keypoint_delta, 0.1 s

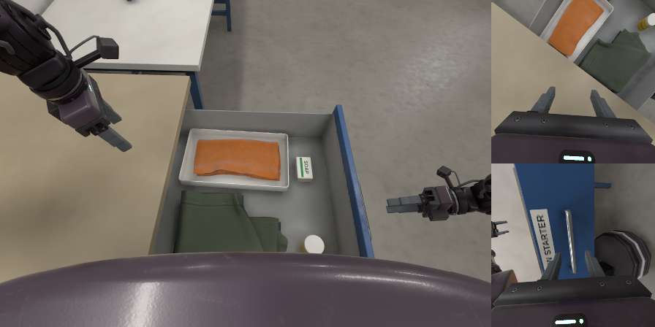R 407 627 221, -91 42 5, 42 91 -2, 46. L -255 377 290, 15 98 9, 48 0 -88, 69. Base. Head 0 60. Camera 730, 0 87 50, 100 0 0

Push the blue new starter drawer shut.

R497501500 L500500500 B500500500 E499500
